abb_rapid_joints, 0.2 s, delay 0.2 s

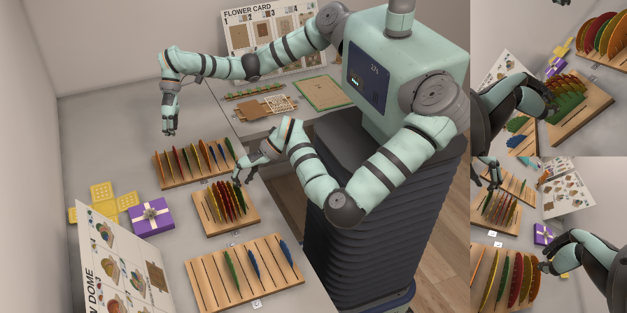R joints 49 32 -8 77 95 -106 -3, 583 -218 173, 0 -1 -100, 54 84 -1, 16, tips 12 25 105, 17 54 105, 4 54 105. L joints 57 23 -73 111 46 -120 130, 438 -13 92, 22 1 -97, -97 -1 -22, 12, tips 12 -27 104, 17 -52 105, 3 -52 105. Torso joints 282. Base. Camera 721 828 972, -22 -72 -66, -94 33 -4
T_ROB_R: MoveAbsJ [49.2,32.0,-8.0,77.1,94.9,-106.4,-3.2], vmax, fine, tool0;
T_ROB_R: g_MoveTo 16.1;
T_ROB_R: Set_thumb [12.5,25.1,104.8];
T_ROB_R: Set_index [17.3,53.9,105.1];
T_ROB_R: Set_middle [3.7,53.7,104.8];
T_ROB_L: MoveAbsJ [57.3,22.9,-73.3,110.8,46.2,-119.6,129.6], vmax, fine, tool0;
T_ROB_L: g_MoveTo 12.1;
T_ROB_L: Set_thumb [12.2,-27.2,103.9];
T_ROB_L: Set_index [17.2,-51.6,105.2];
T_ROB_L: Set_middle [3.0,-52.2,105.4];
Set_torso [281.6];
Set_base [0.0,0.0,0.0];

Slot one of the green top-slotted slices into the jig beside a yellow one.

T_ROB_R: MoveAbsJ [49.3,32.0,-8.0,77.0,94.9,-106.5,-3.2], vmax, fine, tool0;
T_ROB_R: g_MoveTo 16.6;
T_ROB_R: Set_thumb [12.4,24.8,104.8];
T_ROB_R: Set_index [17.3,53.8,105.1];
T_ROB_R: Set_middle [3.7,53.1,104.8];
T_ROB_L: MoveAbsJ [57.3,22.2,-73.3,110.1,46.2,-119.5,129.5], vmax, fine, tool0;
T_ROB_L: g_MoveTo 13.3;
T_ROB_L: Set_thumb [12.2,-27.7,104.0];
T_ROB_L: Set_index [17.2,-51.7,105.2];
T_ROB_L: Set_middle [3.0,-54.0,106.3];
Set_base [0.2,-0.1,0.0];
